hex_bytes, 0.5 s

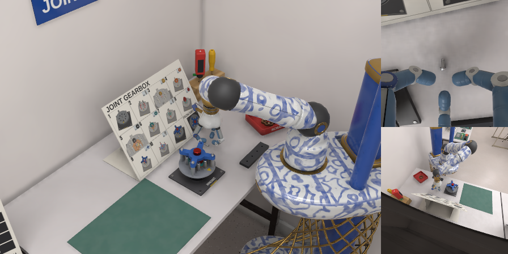R 72 1119 1326, 0 100 0, 98 0 21, 26, tips 0 -22 133, 18 10 133, -18 10 133. Base. Camera 1148, 0 62 78, 100 0 0

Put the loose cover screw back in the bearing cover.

8027F388F800800800D3380080C80E81D80F8117E380F811800800800
